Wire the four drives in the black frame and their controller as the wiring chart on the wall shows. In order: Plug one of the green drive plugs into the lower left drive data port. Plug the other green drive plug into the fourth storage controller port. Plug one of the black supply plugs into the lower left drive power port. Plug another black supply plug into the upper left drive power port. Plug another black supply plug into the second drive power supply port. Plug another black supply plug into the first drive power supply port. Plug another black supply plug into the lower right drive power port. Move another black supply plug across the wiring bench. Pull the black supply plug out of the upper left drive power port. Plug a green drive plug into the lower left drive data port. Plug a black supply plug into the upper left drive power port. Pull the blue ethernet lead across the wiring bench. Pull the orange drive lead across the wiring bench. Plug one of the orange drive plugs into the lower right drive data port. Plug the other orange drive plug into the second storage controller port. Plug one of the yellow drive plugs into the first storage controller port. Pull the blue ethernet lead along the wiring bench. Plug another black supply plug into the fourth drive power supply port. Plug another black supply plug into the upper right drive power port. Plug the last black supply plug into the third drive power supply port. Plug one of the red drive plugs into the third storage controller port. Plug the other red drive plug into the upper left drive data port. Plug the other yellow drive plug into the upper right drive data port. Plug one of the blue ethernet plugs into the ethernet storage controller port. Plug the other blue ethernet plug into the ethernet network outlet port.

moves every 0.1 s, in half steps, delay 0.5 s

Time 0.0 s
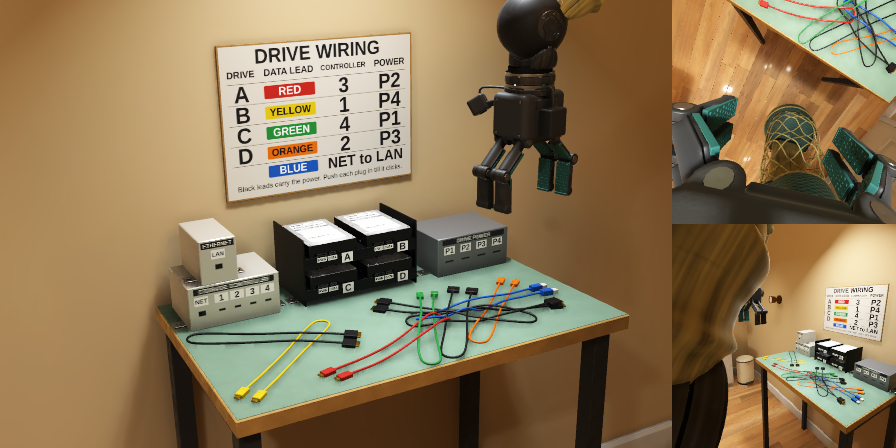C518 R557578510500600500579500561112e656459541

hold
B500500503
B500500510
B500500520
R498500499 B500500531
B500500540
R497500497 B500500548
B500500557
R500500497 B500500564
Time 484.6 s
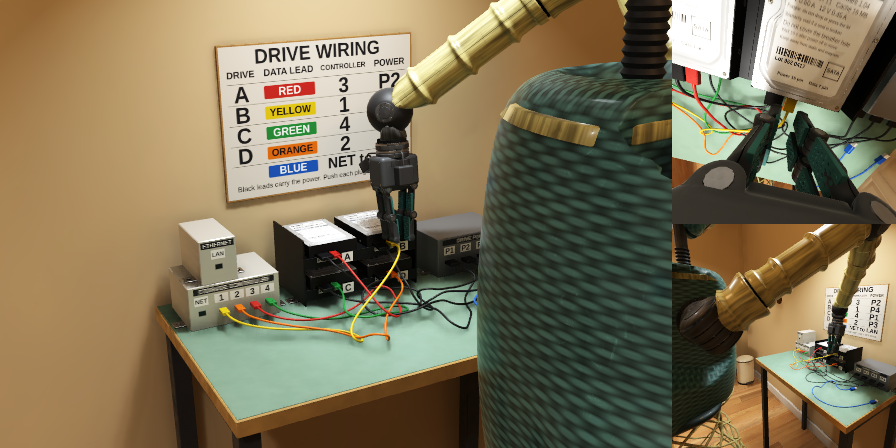C518 R524623620505599489591500542019e615497596

R515484484e522488493
R538470467502502501504e546472480
R575474465503506502500e574468474
R607492475503508499508e598476474
R623506492503508499500e607486475
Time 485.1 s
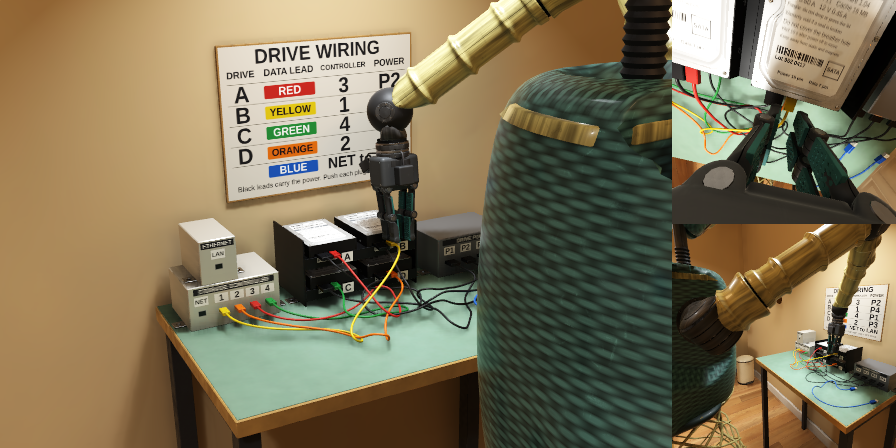C518 R524623620505599489591500543019e615497596

R627514504503510502508e610494474
R622520508503510502500e606502476
R619534508503510499505e593512482
R603562510504508498500e567522493
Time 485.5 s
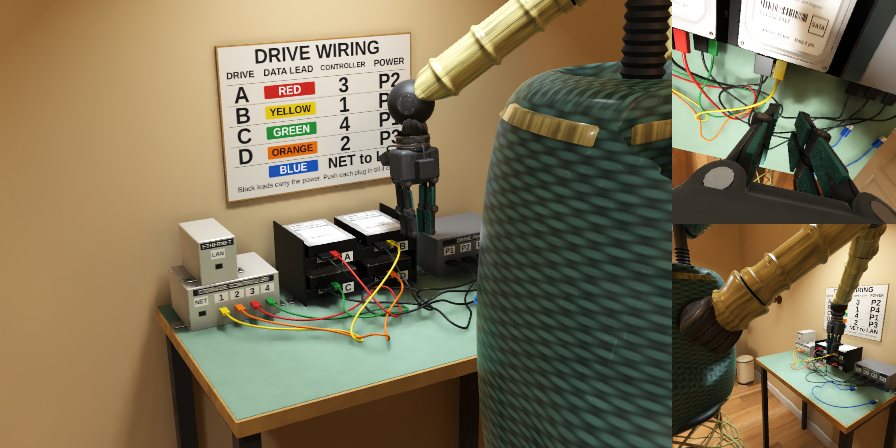C518 R536619614504599490592500540027e625493592

R582584510504506498500e538530508
R553586506503504499500
R531576504
R514554500501502498500
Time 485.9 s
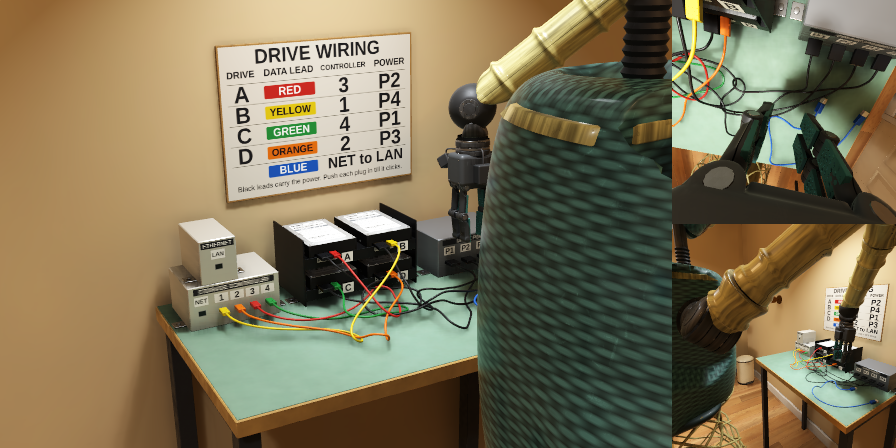C518 R562622614501600493594501533041e649491587

R506534502e487514516
R502518501
hold
hold
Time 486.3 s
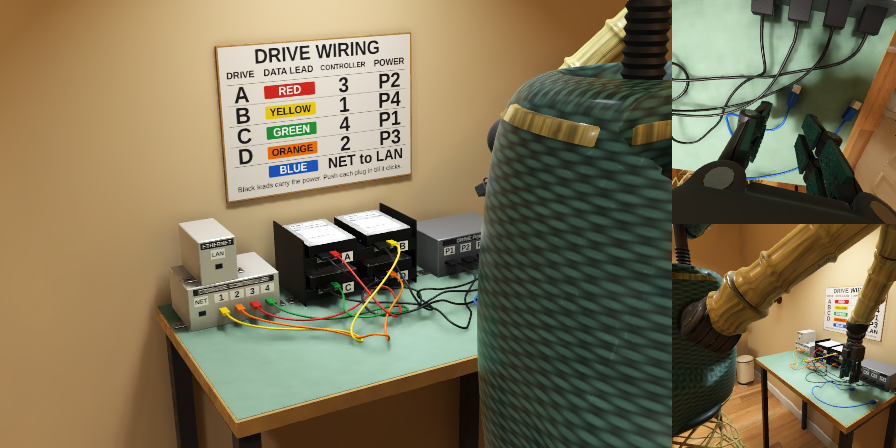C518 R578640616501600495596501530042e659498588

hold
hold
hold
hold
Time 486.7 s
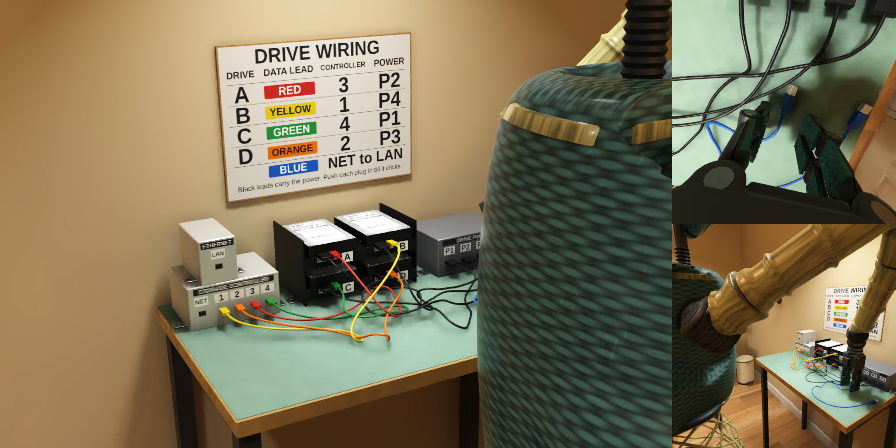C518 R580646616502600495596500529043e656501591

hold
R517486504
R540474512500504500500
R565476521500510500500e570500469
R579488525500514500500e577510469
R575504525500512500500e563514477
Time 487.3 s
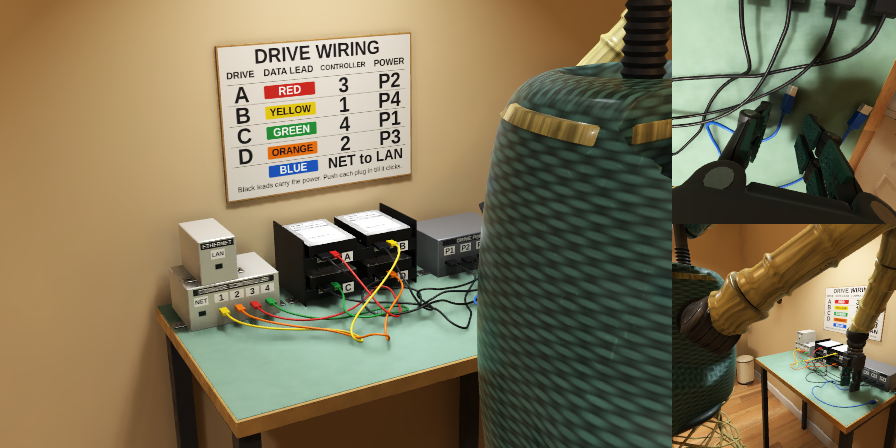C518 R580646616502600495596500529042e656501591

R561516520500510500500e542514487
R542520513e522512495
R526516508e510510499
R512508503e502504501
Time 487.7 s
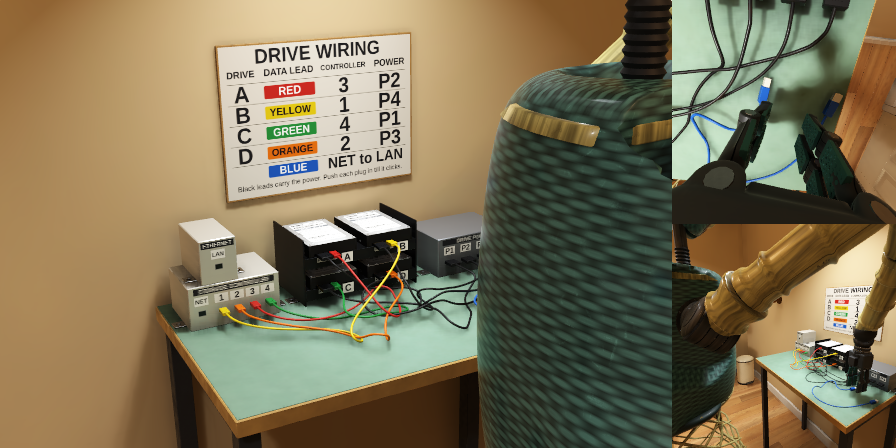C518 R590642619501600495597500524042e665500587

Re499500502
hold
hold
hold
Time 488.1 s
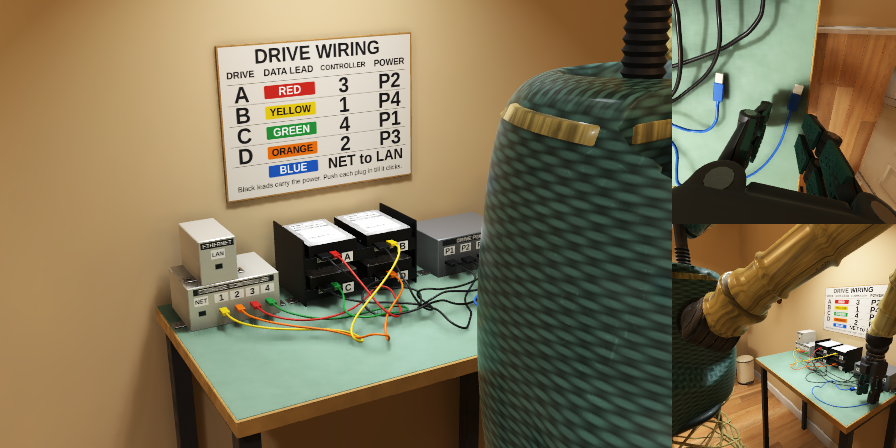C518 R602646624500600495598501518042e676504584

hold
hold
hold
R498502499503500499476
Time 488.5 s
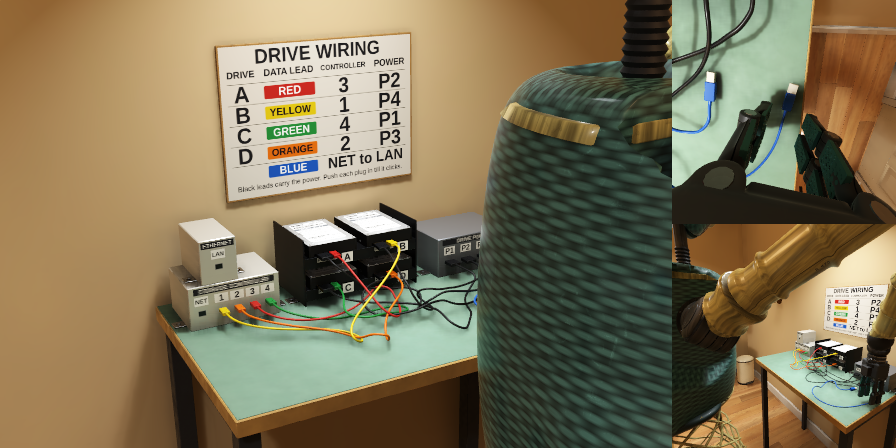C518 R603646624500600495598501518042e677504584

R499506497507500500500
R498508496511500502500
R496508495511498502500
R499508494512498500500
R499510494509498501500e491492499
R497510498
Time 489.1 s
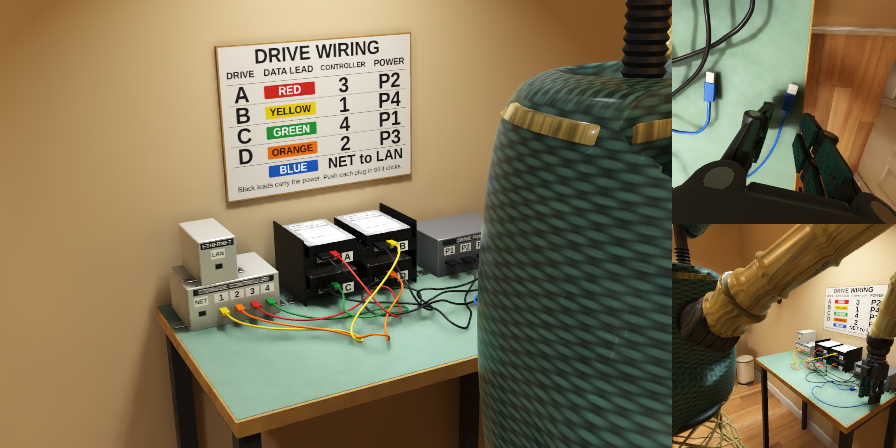C518 R603647624501600496598500518026e676504584

R498510499
R500510500
R498510499
R498510499
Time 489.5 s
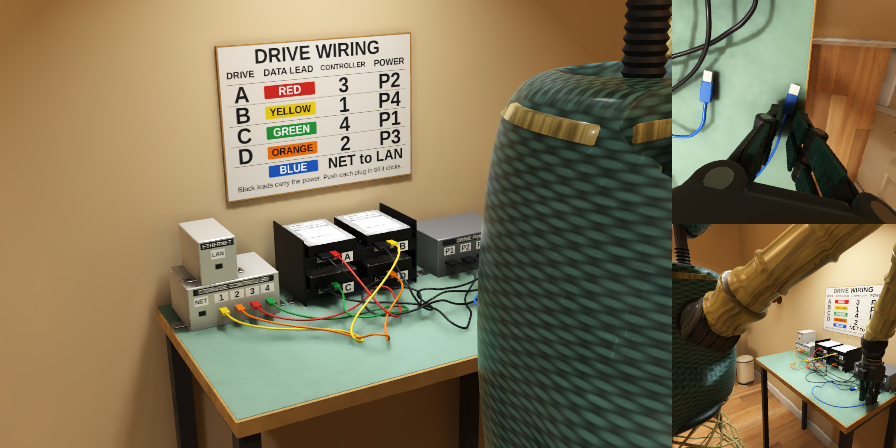C518 R602649623500600504598499519019e673501583

R500508500
R500500500
hold
hold
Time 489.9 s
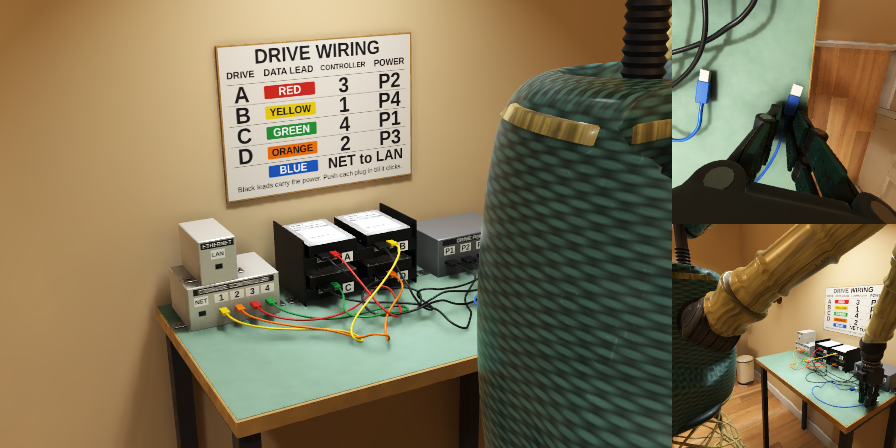C518 R602651623499600505598500520019e672501584

hold
hold
hold
R500500500500500500491
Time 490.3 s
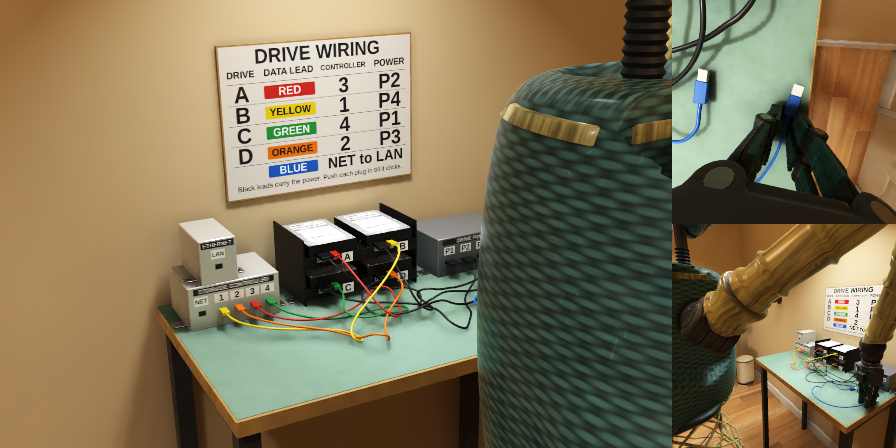C518 R602652623499600505598500520018e671502585

R500500500500500500492
hold
hold
R500500500500500500494
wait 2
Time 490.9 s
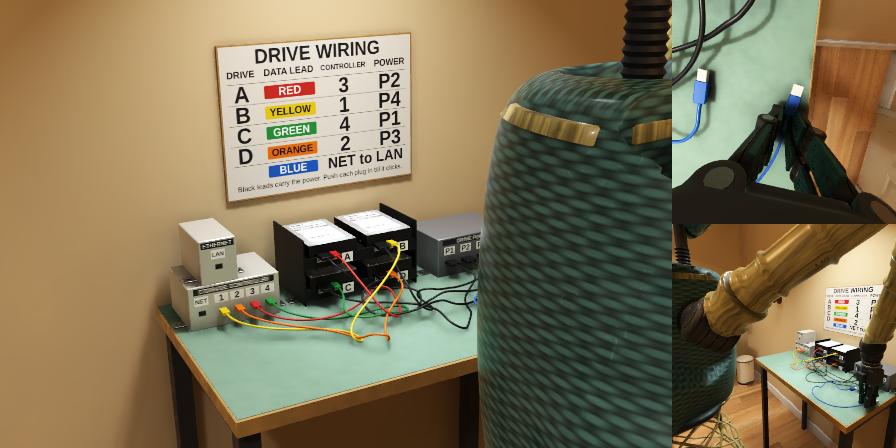C518 R602652623499600505598500520013e671502585

hold
hold
hold
Re510508499
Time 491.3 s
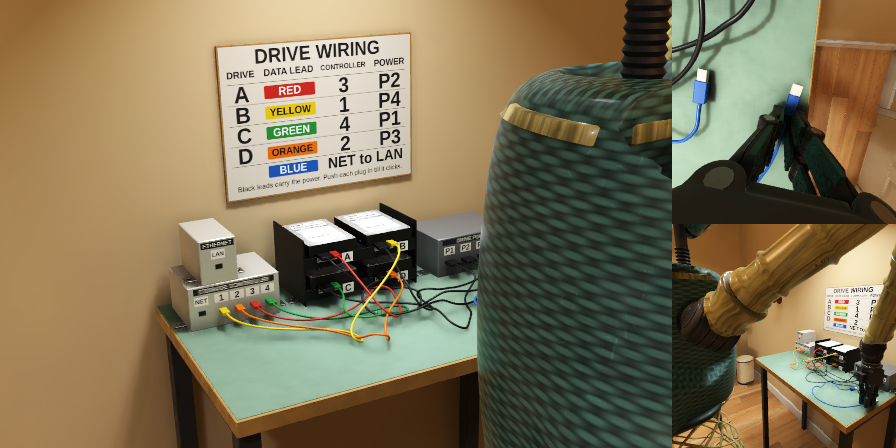C518 R602652623499600505598500520012e671502585

Re534526499
R498498499e552540498
Re553546499
Re552548498
Re550552497
Re548554496
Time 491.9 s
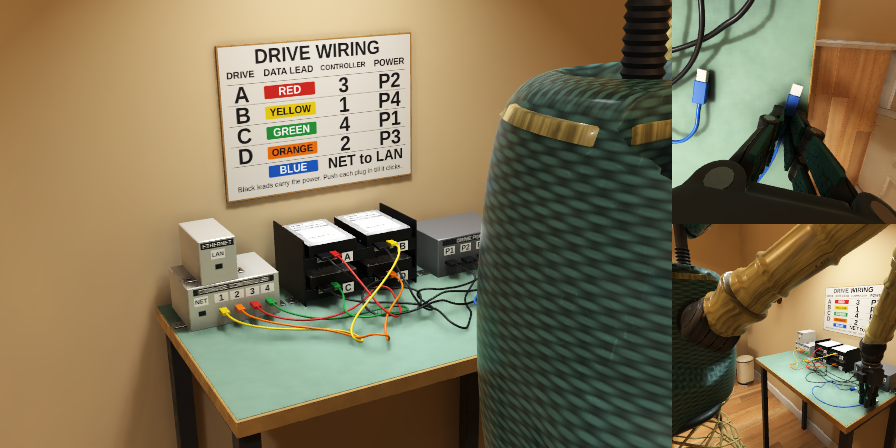C518 R602652623499600505598500520012e672502585

Re545554496
Re544554495
Re539554495
Re538554494
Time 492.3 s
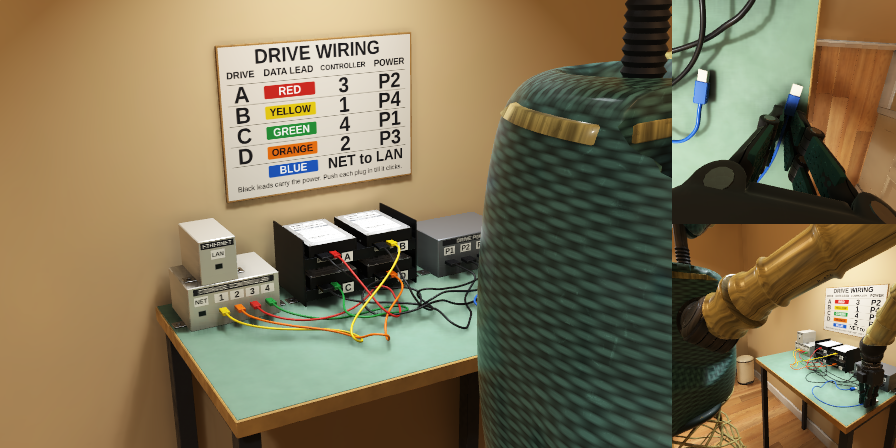C518 R602652623499600505598500520012e683512584

Re535554494
Re532552495
Re530550494
Re525550495
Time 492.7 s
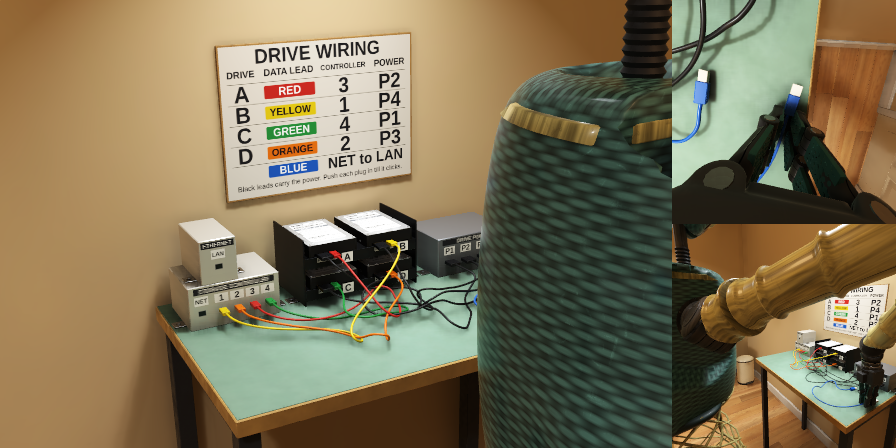C518 R602652623499600505598500520012e693524584

Re523546494
Re520542494
Re518542495
Re515538495
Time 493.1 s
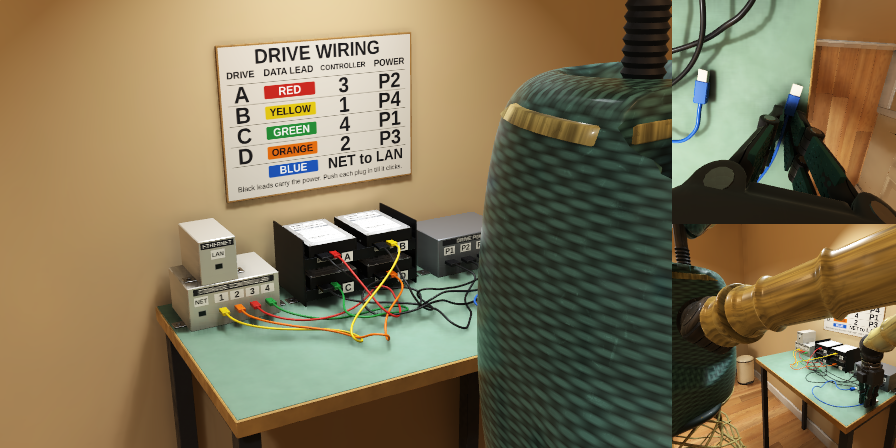C518 R602652623499600505598500520012e701535582

Re513532494
Re513532494
Re513532494
Re509530497
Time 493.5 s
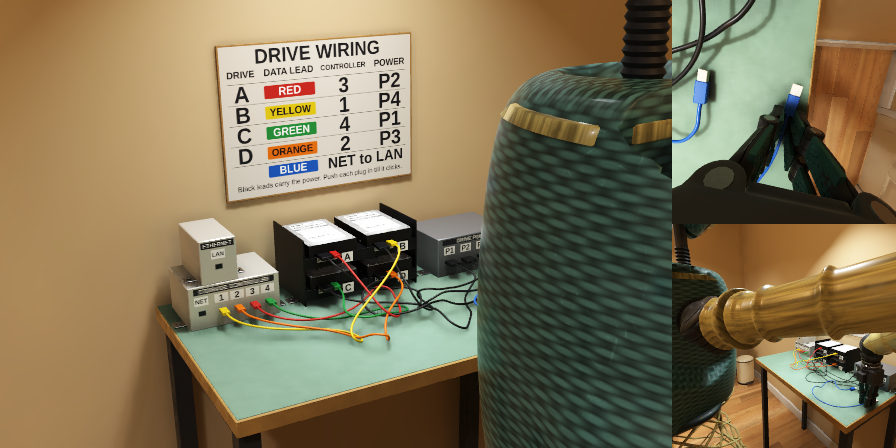C518 R602652623499600505598500520012e705545581

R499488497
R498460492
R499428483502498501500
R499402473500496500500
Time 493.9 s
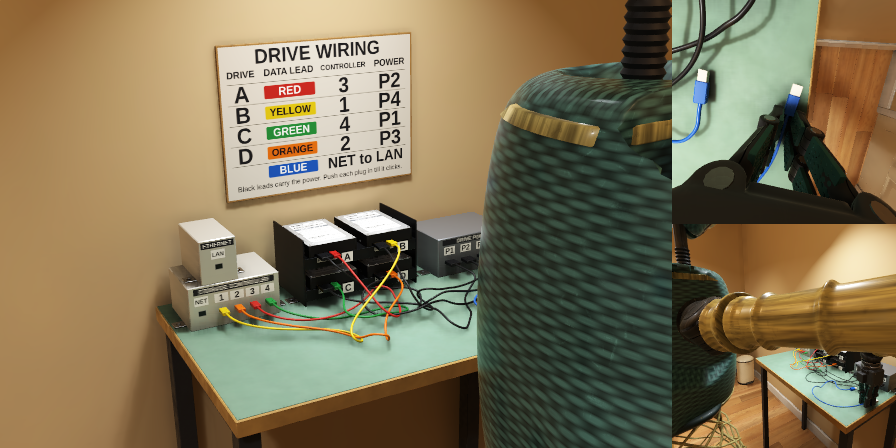C518 R602652623499600505598500520012e708553580

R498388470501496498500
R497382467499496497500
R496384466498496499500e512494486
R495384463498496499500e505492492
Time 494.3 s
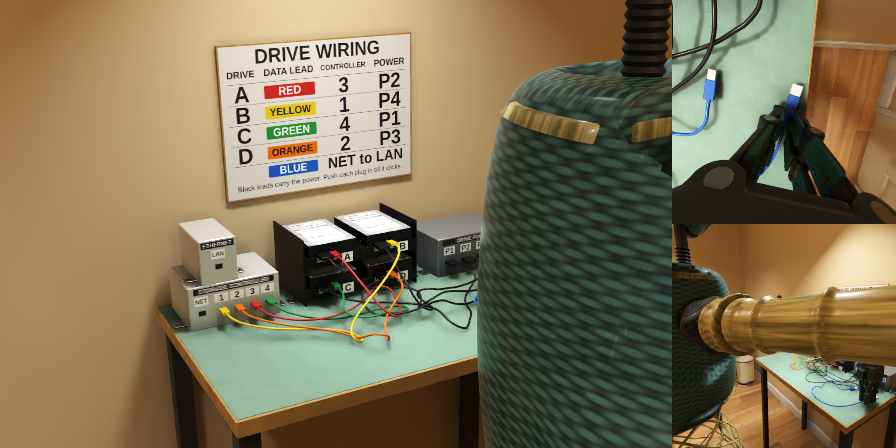C518 R602646622499600505598500520012e711557578

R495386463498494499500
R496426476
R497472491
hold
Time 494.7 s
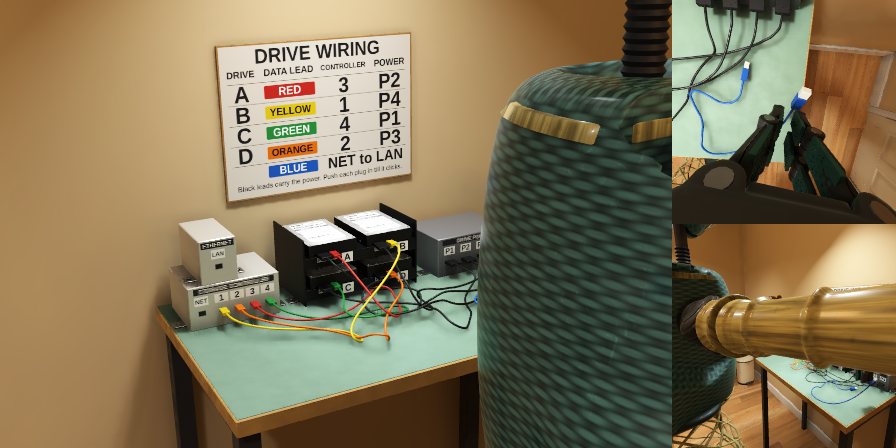C518 R602622615498600506597500523007e716557573

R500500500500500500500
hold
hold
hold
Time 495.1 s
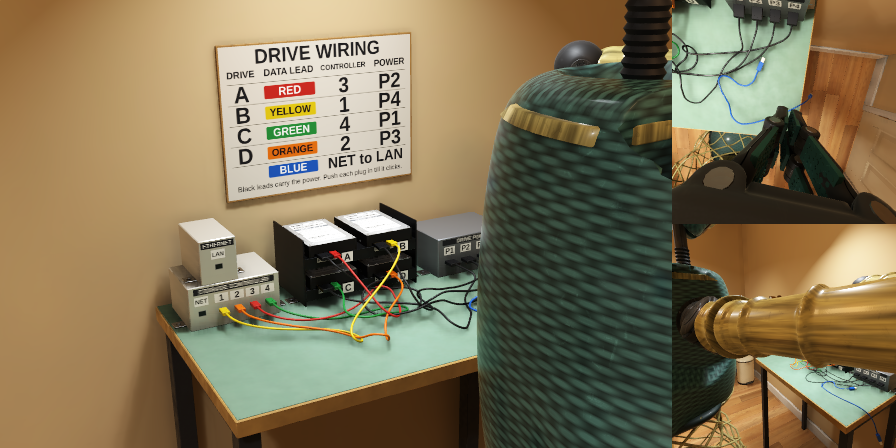C518 R602603609498600506597500526004e717555571

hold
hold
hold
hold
